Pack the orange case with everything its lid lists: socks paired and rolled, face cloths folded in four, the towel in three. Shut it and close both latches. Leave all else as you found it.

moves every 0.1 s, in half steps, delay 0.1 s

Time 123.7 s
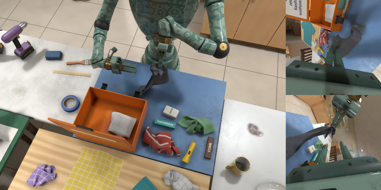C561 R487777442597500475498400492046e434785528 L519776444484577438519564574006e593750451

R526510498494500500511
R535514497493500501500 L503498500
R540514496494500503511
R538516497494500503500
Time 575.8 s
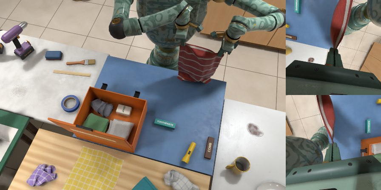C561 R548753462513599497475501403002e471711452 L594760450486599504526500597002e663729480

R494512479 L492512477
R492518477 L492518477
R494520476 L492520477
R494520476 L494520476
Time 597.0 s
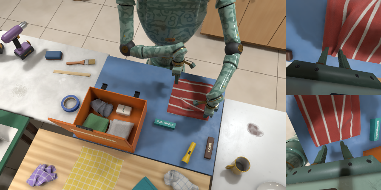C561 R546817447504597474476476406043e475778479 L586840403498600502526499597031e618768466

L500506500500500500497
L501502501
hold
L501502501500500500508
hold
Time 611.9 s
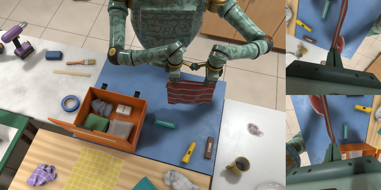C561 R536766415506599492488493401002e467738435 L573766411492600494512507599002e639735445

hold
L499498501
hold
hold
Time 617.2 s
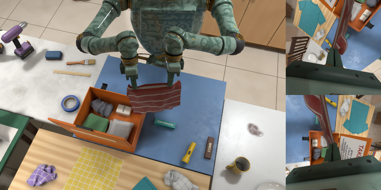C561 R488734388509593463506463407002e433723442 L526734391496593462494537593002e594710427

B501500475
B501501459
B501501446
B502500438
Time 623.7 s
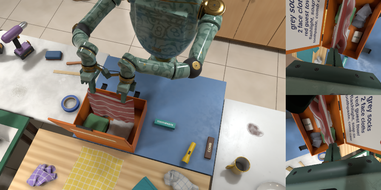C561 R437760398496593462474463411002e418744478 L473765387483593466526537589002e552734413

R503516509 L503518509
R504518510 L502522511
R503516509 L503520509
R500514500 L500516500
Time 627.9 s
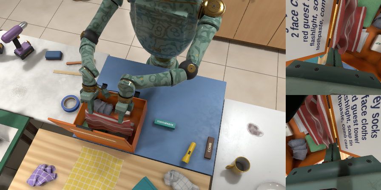C561 R432779380492585448476448418002e426755477 L468785370479585452524552582002e549743417

R502484517504500499500 L505482517504500499500
R502484517504500499500 L505482517504500499500
R504484519504500499500 L504482516504500499500
R505484517504500499500 L502482517504500499500
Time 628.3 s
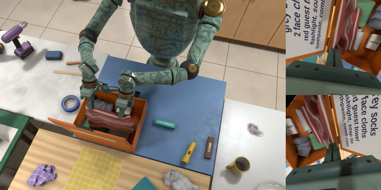C561 R433776384493587451476451416002e424754478 L469781374479587455525549583002e550742416

R504484516504500499500 L504480519506500497500
R502484517504500499500 L504480519506500497500
R501482518504500499500 L502480517504500499500
R501482518504500499500 L502478517504500499500
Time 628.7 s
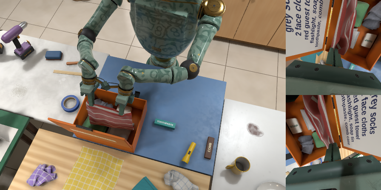C561 R434773388494589454475454415002e423753478 L470777378481589458525546585002e550741416

R502484517504500499500 L502478517504500499500
R502484517504500499500e499496499 L501480518504500499500
R502482520506500497500 L502480520504500499500
R502484523506500497500 L502480523504500499500
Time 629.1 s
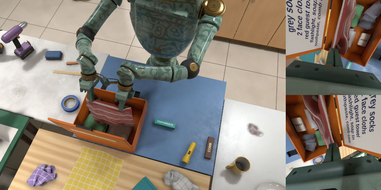C561 R434769392495590457475457413002e421751479 L470773381481590461525543587002e550739415

R501482524506500500500 L501480524504500499500
R501484524 L501480524504500499500
R502490523504500499500 L503488524504500499500
R503498524 L505496523
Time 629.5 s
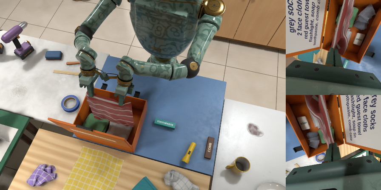C561 R434766397495591460475460412002e419750480 L470769386482592464526540588002e550737415

R505500523 L503500521501500499500
R505502523501500499500 L503504521
R504510519 L504510519501500499500
R502516511 L504516513
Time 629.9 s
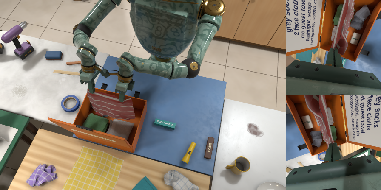C561 R435766402496592461474462411002e416750483 L471769391483592465526538589002e550737415

R501512504 L503512506
hold
R501498501
hold
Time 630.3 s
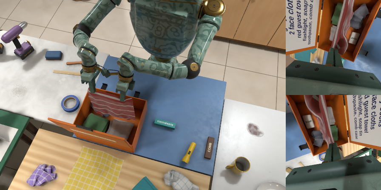C561 R435768403496592462474462411002e416751485 L471771392483592466526538589002e551738415

hold
hold
hold
hold
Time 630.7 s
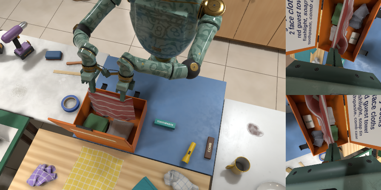C561 R435768403496592462474462411002e416751485 L471771392483592466526538589002e551738415

hold
hold
hold
hold
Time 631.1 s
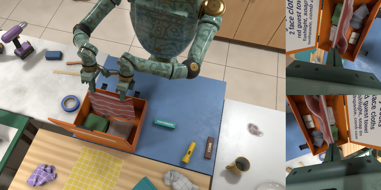C561 R435768403496592462474462411002e416751485 L471771392483592466526538589002e551738415

hold
hold
hold
hold
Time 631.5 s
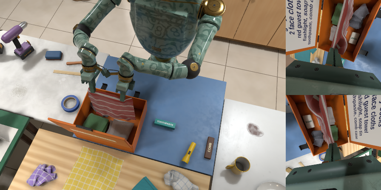C561 R435768403496592462474462411002e416751485 L471771392483592466526538589002e551738415

hold
hold
hold
hold
hold
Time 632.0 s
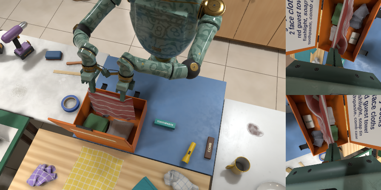C561 R435768403496592462474462411002e416751485 L471771392483592466526538589002e551738415

hold
R499504496 L499502496
R497510491 L497506491
R498512489 L496508490
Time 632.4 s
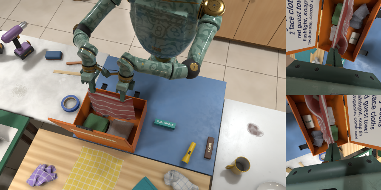C561 R435768403496592462474462411002e416752484 L471771392483592466526538589002e551738415

R496510487 L498508489
R498512486 L498510486499500501500
R496514484497500503500 L496512481497500503500
R495516483494500503500e514516495 L495514480496500501500
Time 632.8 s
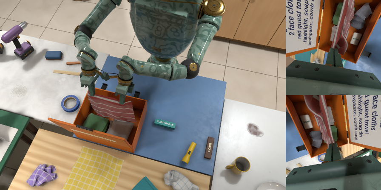C561 R434771400496592462474462411002e418753483 L470773389483592466526538589002e550739415

R495516483 L495514483496500501500
R495514483496500501500 L496514484494500503500
R496512484494500503500 L496514484494500503500
R496514484493500501500 L498514483496500501500
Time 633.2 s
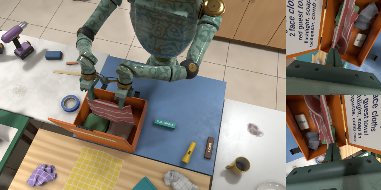C561 R433775395495591459475459412002e421755482 L469777385482591463525541588002e550741416

R496514484 L496512484496500501500
R496514484496502501500 L495514486494500500500
R496512484494502503500 L496514484494500500500
R498512486496500501500 L498512486496500501500
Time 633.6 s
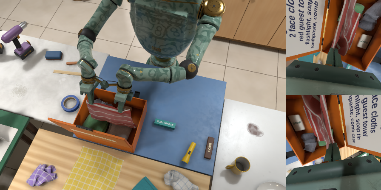C561 R432778392494589456475456414002e422757482 L468780381481589459525544586002e549742417

R498512486496500501500 L496514487494500503500
R495514486496500501500 L495514486
R495514486494500503500 L496512484496500501500
R498512486494500503500 L498512486496500501500
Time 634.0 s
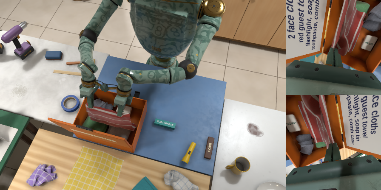C561 R431782388493588453475453415002e424758481 L467784378480588456524547585002e548743417

R498512486496500501500 L498514486494500503500
R495512486494500500500 L496512484
R495512486494500500500 L496514484496500501500
R496514484496500501500 L495514486494500503500
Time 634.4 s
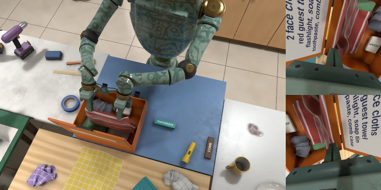C561 R430785385493586450476450417002e425759481 L466787374479586454524550583002e548744418

R496516484494500503500 L496516484494500503500
R498514483 L498516483496500501500
R496516484496500501500 L496516484496500501500
R495516483494500503500 L495518483496500501500
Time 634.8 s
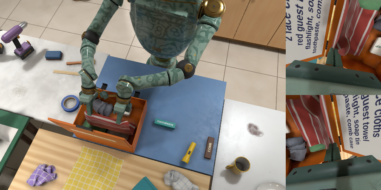C561 R429788381492584447477447419002e426759480 L465791370478584451523553581002e546745419

R496514484 L496516484494500500500
R497508491497500500500 L497508491
hold
L501498501
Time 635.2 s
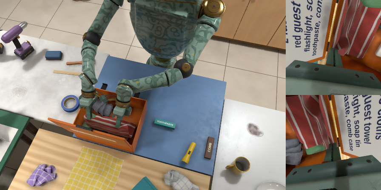C561 R428792377491583445477444420002e428760479 L464794367478583448523556580002e544745420

hold
hold
hold
R503498500
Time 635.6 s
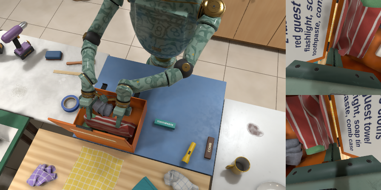C561 R428792378491583445477444420002e428760479 L464794367478583448523556580002e544746420

hold
hold
hold
hold
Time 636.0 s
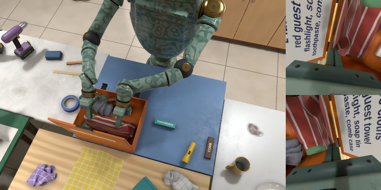C561 R428792377491583445477444420002e428760479 L464794367478583448523556580002e544746420

hold
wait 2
R499504493496500501500 L497506494497500503500
R496510487494500503500 L496512487494500503500
R495514486494500503500 L496512484493502501500
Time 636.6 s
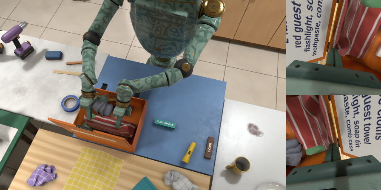C561 R428792377491582444477443421002e428760479 L464795366478582448523557579002e544746421

R496514484493500501500 L496512484493502501500
R498514486493502501500 L498512486494500503500
R498512486494500503500 L498512486494500503500
R496514484493500501500 L496512484493500501500
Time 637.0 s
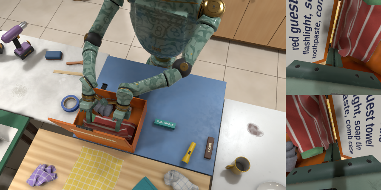C561 R427795373490579440478440424002e430760478 L463798363476580444522560577002e543746422

R495514483491500503500 L494514484491500503500
R495516486490500504500 L495516483490500504500
R495516486490500504500 L496516484490500504500
R498516486491500503500 L496514487491500503500
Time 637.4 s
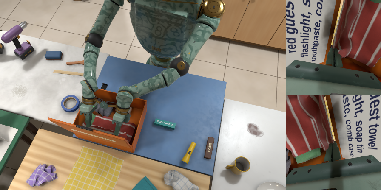C561 R426799369488576436479435427002e431761477 L462801359475576439521565573002e540747424

R498514489491500503500 L498514489491500503500
R499508496
R500502500 L500502500
hold
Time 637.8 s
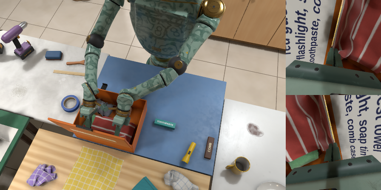C561 R425802367487572432480431431002e433762477 L461804356474572436520569569002e538748426

hold
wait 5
R501502501501500499500 L501500501497508491500
R501504501 L501502501496518484500
R501506501504500499500 L500504503496520481500
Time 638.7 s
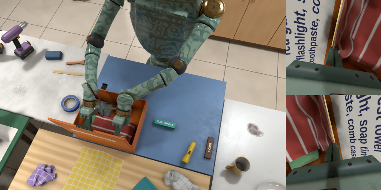C561 R425803367488572432480431430002e433762477 L462804356474572436524569568002e538748426

R500506503 L500504503496520481500
R500504503504500499500 L500504503496522481500
R500506503504500499500 L500504503498522480500
R501506501504500499500 L501502501498520480500
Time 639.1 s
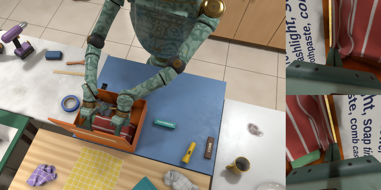C561 R425804367488575434479434428002e433761476 L462806357474574438544566561002e536747427

R501504501504500499500 L501502501498518483500
R501502501 L500502503499512490500
L501500501
hold
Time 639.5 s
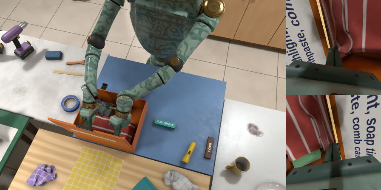C561 R426805367489576436479436426002e434760475 L462807357476577441559560553002e534746428

hold
hold
R503508509503500500500 L503508509504496502500
R504516516507500499500 L505516514510492505500
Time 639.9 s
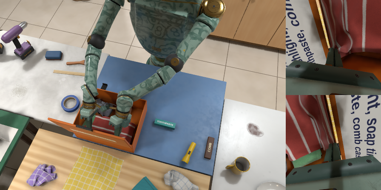C561 R426806368489577437479436426002e434760475 L462807357476577441559560554002e534746428

R504512516509500497500 L504512516510490505500
R504506513507500499500 L504506513510490505500
R504506513507500499500 L504506513510492505500
R504506516506500497500 L505506514508492503500
